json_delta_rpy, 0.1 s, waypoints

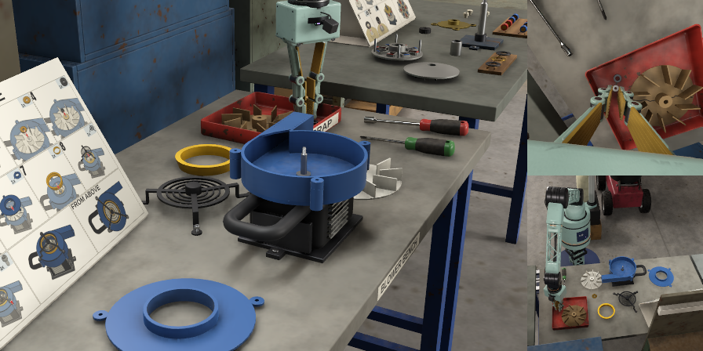R 676 -575 31, 0 1 -100, 88 47 0, 14. Base. Camera 817 1106 603, -3 -92 -40, -100 3 0

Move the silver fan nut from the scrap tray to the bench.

{"arm": {"position": {"x": 0.2, "y": -0.3, "z": 11.7}, "rotation": {"roll": -0.2, "pitch": 0.1, "yaw": -0.4}, "grip": 0.05}, "base": {"forward": 0.2, "left": -0.3, "turn_left": 0.0}}
